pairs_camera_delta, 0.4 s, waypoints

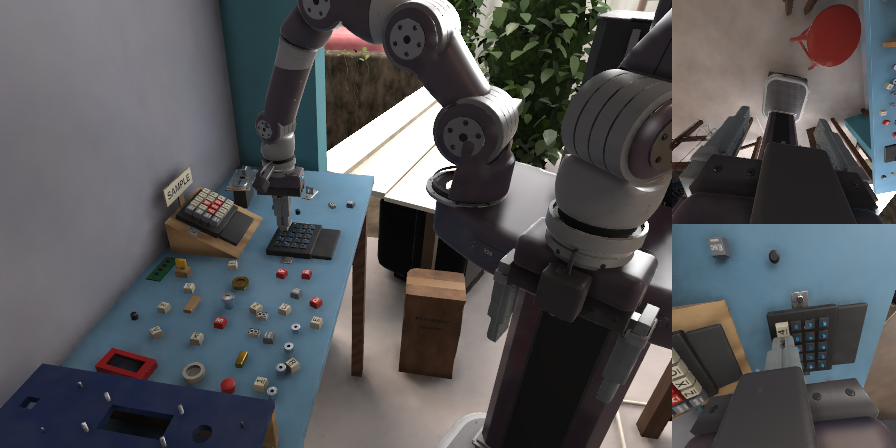R -118 -10 1037, 1 85 53, 99 6 -12, 5. L 204 121 435, 1 85 53, -72 -36 59, 94. Base. Camera 585, -1 -85 -53

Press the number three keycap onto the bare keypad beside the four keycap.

R: position x=+1 y=+8 z=+5 rotation rx=-0.1 ry=-0.2 rz=-0.2 grip=+3 | L: position x=+0 y=+0 z=+0 | base forward=+0 left=+0 turn_left=+0.0
